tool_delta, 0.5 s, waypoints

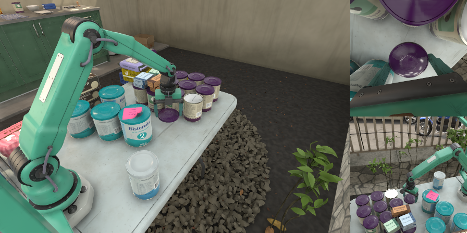R -30 516 680, 0 100 0, 100 0 9, 100. Camera 599, 0 62 79, 100 0 0

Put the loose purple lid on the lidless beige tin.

R527552396500500485497
